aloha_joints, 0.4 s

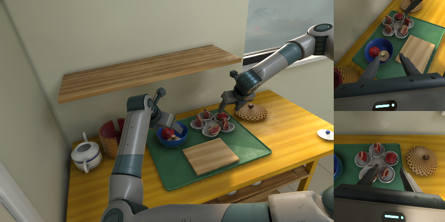R joints 100 28 -110 112 -121 84 -66, 676 -155 121, 52 -22 -83, -42 -91 -3, 75. L joints 61 41 -46 97 83 -78 159, 698 165 159, 26 -57 -78, -91 -41 0, 70. Torso joints 683. Base. Camera 85 535 697, 73 -43 -53, -55 -83 -10
[1.064, 0.710, -0.805, 1.688, 1.456, -1.367, 2.771, 0.54, 1.744, 0.490, -1.916, 1.952, -2.108, 1.460, -1.144, 0.59, 0.683, 0.000, 0.000, 0.000]

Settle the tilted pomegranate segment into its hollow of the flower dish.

[1.064, 0.710, -0.805, 1.688, 1.455, -1.367, 2.771, 0.54, 1.791, 0.523, -1.828, 1.971, -1.842, 1.428, -1.243, 0.59, 0.683, 0.000, 0.000, 0.000]
